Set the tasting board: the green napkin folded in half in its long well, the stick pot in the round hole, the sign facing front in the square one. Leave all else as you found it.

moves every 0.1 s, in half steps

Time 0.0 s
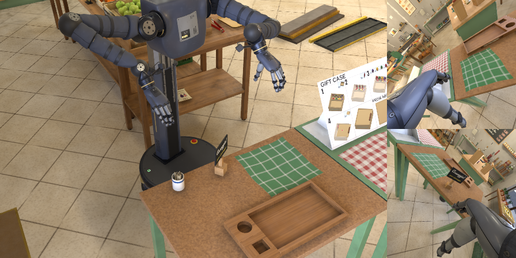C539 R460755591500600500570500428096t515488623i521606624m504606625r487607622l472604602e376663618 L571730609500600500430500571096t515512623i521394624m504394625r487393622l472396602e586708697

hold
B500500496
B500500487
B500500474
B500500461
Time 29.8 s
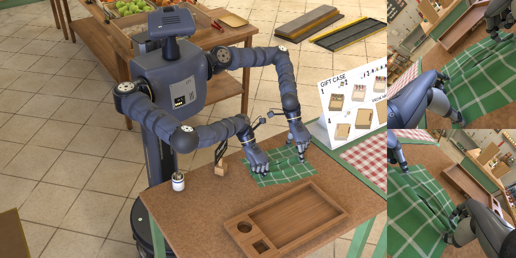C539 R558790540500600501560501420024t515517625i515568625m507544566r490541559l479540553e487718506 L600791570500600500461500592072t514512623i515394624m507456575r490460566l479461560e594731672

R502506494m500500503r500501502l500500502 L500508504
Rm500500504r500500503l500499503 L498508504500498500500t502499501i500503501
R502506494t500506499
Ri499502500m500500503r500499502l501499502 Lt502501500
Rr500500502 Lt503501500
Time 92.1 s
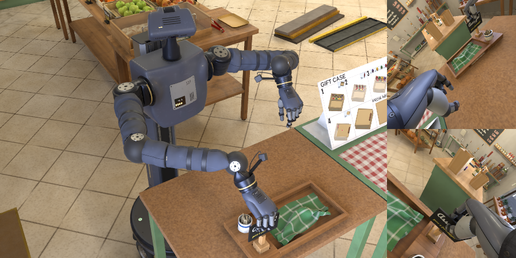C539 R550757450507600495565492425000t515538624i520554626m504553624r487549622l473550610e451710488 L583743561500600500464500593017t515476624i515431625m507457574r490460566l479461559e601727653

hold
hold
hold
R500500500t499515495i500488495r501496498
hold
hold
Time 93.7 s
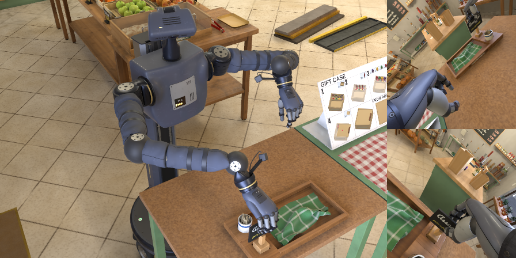C539 R550757450506600496565493425018t515529624i521563625m504562625r487562622l473562609e452710488 L583743561500600500464500593017t515476624i515431625m507457574r490460566l479461559e601727653

Ri500502500l500505500
R500496500t500498499i500503500m500503500r500503500l500507500
R500482500t500496499i500505500m500505500r500505500l500508500
R500464500t500496500i500504500
R498440504
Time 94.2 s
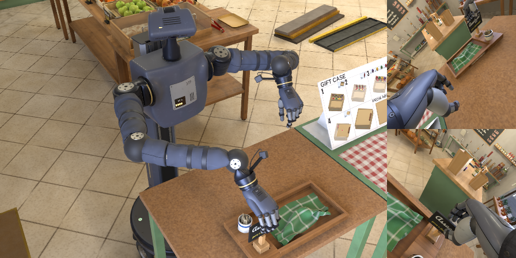C539 R550753450507600496565492425028t515526624i521569625m504568625r487569622l473571609e452709488 L583743561500600500464500593017t515476624i515431625m507457574r490460566l479461559e601727653

R493426511
R481434537502500502500
R465454561504500504500e462464499
R455472577503500506500
R451482580505500506500
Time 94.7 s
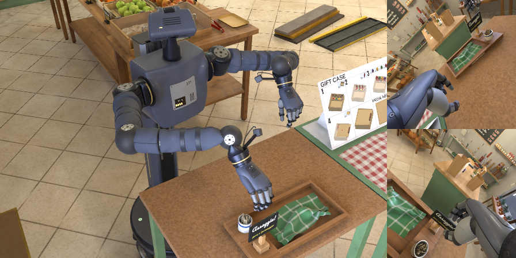C539 R543739461504600497565495425030t515524625i521569625m503569625r487570622l473572609e445700488 L583743561500600500464500593017t515476624i515431625m507457574r490460566l479461559e601727653

R455488577505500506500
R462490567503500506500
R472494552504500504500
R481496537
R490498519502500502500
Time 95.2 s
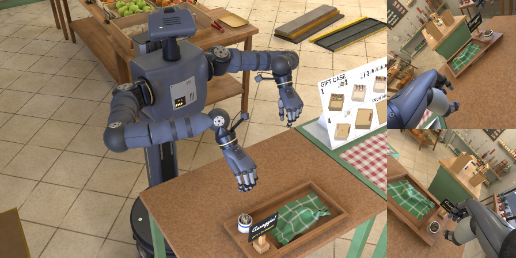C539 R534737477501600500565499424030t515524625i521569625m503569625r487570622l473572609e437698487 L583743561500600500464500593017t515476624i515431625m507457574r490460566l479461559e601727653

hold
R500500502
hold
hold
hold
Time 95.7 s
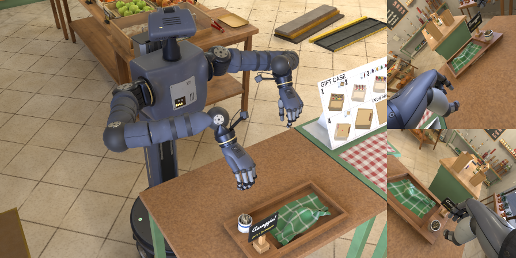C539 R534737478500600500565500424030t515524625i521569625m503569625r487570622l473572609e437698487 L583743561500600500464500593017t515476624i515431625m507457574r490460566l479461559e601727653

hold
hold
hold
hold
hold
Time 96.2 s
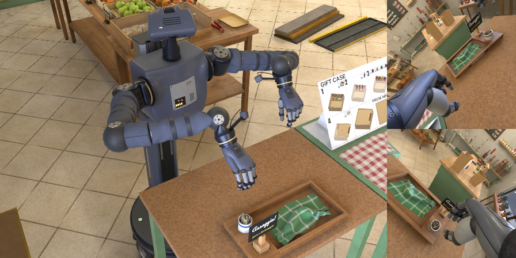C539 R534736478500600500565500424030t515524625i521569625m503569625r487570622l473572609e437698487 L583743561500600500464500593017t515476624i515431625m507457574r490460566l479461559e601727653

done
